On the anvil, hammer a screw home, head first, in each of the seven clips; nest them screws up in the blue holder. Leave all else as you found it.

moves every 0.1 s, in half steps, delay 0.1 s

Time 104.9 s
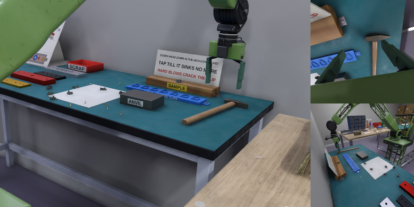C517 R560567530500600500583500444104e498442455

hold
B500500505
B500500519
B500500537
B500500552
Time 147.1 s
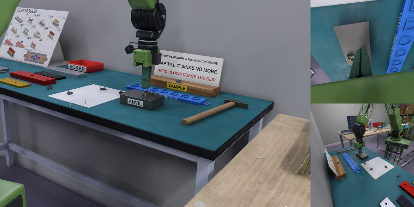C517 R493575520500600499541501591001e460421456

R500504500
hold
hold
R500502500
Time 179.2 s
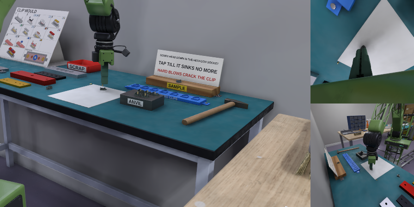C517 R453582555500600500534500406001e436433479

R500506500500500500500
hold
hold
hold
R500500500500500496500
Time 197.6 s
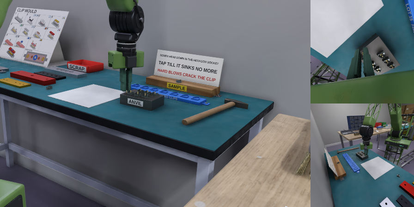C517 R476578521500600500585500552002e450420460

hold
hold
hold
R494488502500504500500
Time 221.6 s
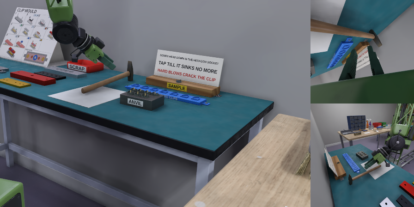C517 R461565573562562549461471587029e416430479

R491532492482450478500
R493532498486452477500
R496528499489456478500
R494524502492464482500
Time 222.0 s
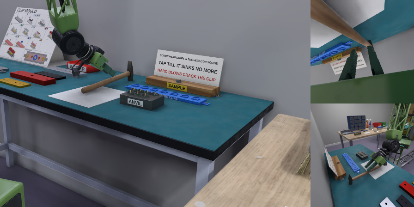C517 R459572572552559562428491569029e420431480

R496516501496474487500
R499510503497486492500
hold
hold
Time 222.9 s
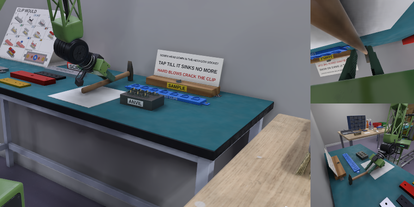C517 R458578572545556569416500555029e423436483

R500518500
R500518500
R500510500
hold
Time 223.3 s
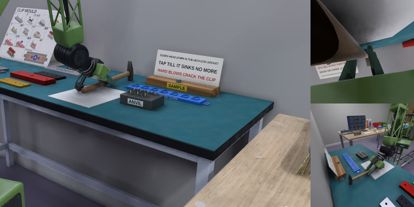C517 R458582572545556569416500555029e424439486

R500500500500500500480
hold
hold
hold
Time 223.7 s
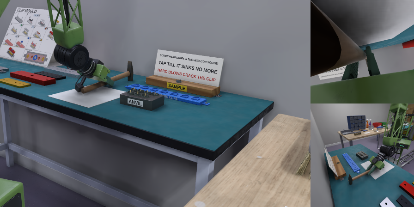C517 R458582572545557569416500554015e424439486

hold
R500500500500500500494
R500500500500500500504
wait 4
R500482500
R500464500
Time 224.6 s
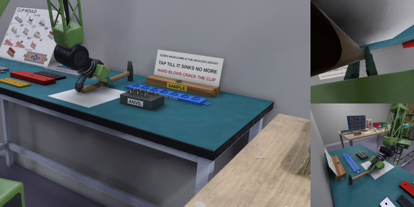C517 R458582572545557569416500554015e424439486

R500450500
R501450497504502499500
R510452478506512498500
R517456455505526496500
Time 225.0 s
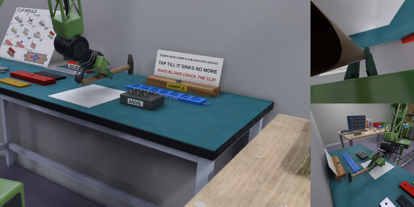C517 R458573572545557569417500555015e423432480

R524456433503536497500
R529454417503544497500
R533454403503548495500
R532456399503548495500
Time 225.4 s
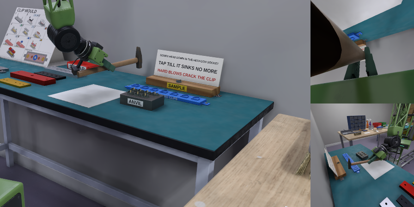C517 R463564558562555556433499575015e419425473

R533458394503550495500
R532460393500550494500
R530464393500548494500
R528470400501546496500
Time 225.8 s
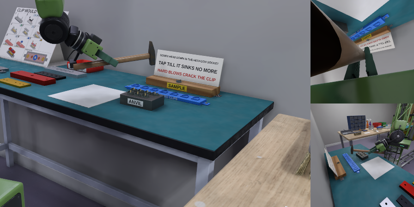C517 R470555536579553530466499594015e415418466

R520482422501536496500
R514494447499524496500
R508500472499512496500
hold
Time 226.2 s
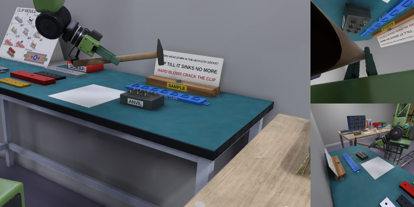C517 R474551518585552507492499600015e416415462

hold
hold
R472602480497500524500
R453686465495500544500
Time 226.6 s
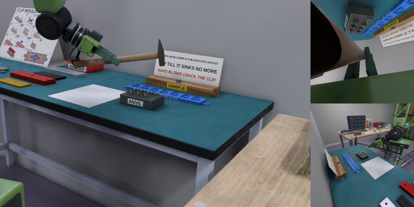C517 R475551517586551506494500600015e416415462

R470618480
R496496501500502500500
R506450511501502491500
R511452509500500487500
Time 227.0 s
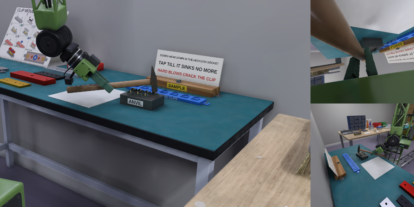C517 R469571514575565504494500600015e417422470

R524418503501500479500
R528400497502500474500
R497518497501500502500
R463650497498498532500
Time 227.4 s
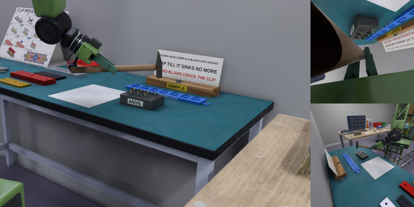C517 R473555514583555505495500600015e416416463

R472618503497500524500
R496500499501500502500
R506450500502500493500
R513452500501500489500
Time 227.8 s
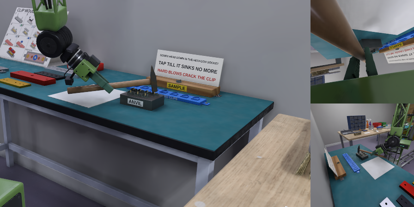C517 R469572514576565504494500600015e417423471

R521424499501500479500
R530394496501500472500
R499502498499500498500
R464642499498500532500
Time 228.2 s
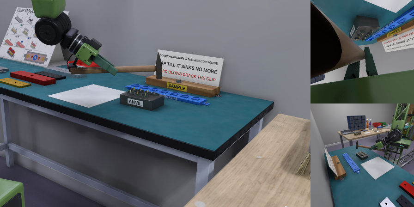C517 R473556514583555505494500600015e416416463

R469624502499500528500
R494512500499500503500
R506454500502500493500
R511454503501500489500
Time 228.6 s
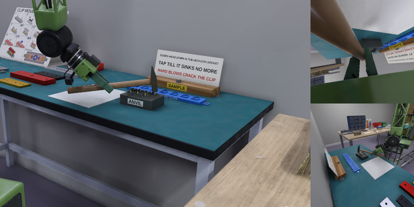C517 R469572514575566505494500600015e417423471

R521426501499500479500
R531392498501500472500
R505488496501500496500
R466634499499500530500
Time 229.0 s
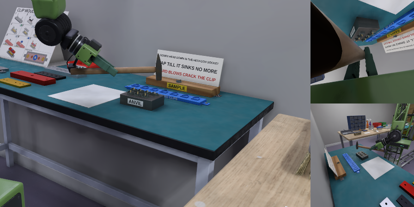C517 R473556514583555505494500600015e416416463

R466636505497500528500
R491520499499500504500
R504454501501500496500
R511454501501500491500
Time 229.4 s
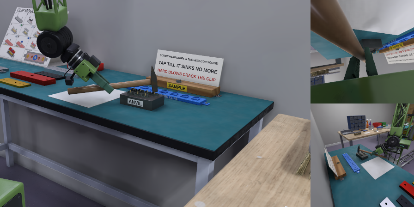C517 R469573514575566504494500600015e417423471

R521432499502500480500
R531390498501500470500
R508472497499500492500
R468624498499500528500
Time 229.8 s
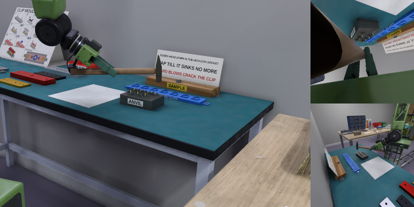C517 R473556514583556505494500600015e416416463

R465642503497500530500
R490532501500500506500
R504460501502500493500
R509456501501500489500
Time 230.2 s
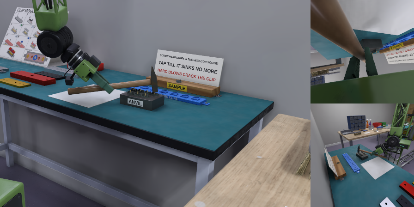C517 R469573514575566504494500600015e417423471

R518434509501500483500
R531386517501500472500
R528398516501500472500
R513454508
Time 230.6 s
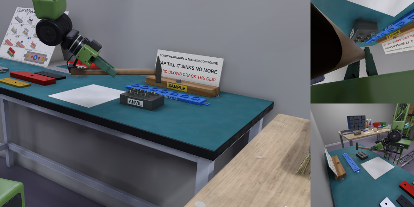C517 R473556516583556505494500600015e416416464

hold
R500498500501500497500
hold
hold
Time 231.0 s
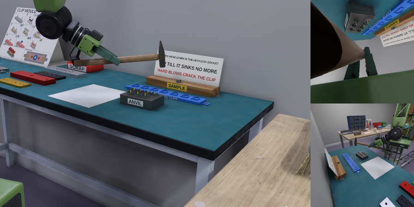C517 R475551517586551505494500600015e416415462

R481562487500500513500
R455662471499500534500
R458646476497500528500
R487532494499500504500
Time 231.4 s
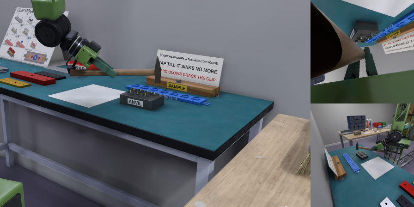C517 R470567514578562505494499600015e416421469

R504460507502500493500
R511454509501500489500
R519436506500500481500
R531388498501500472500
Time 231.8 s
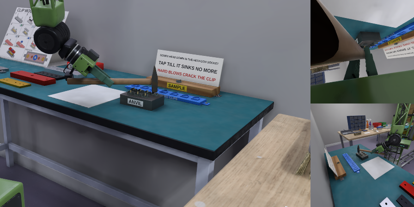C517 R469568515579561505494500600015e416421470

R511458496501500489500
R473610496500500525500
R465648501497500530500
R486544502499502509500
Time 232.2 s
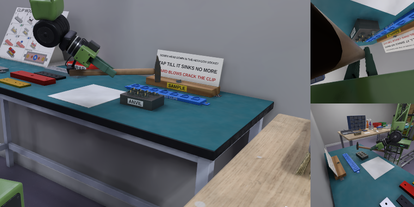C517 R470566514579561505494499600015e416420469

R503464501501500496500
R511452501501500491500
R517438501501500483500
R529396499501500472500
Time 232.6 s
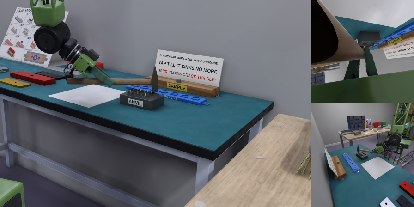C517 R469568514579561505494500600015e416421469

R513450496501500485500
R476596497499500521500
R463650504496500533500
R485554499500500513500
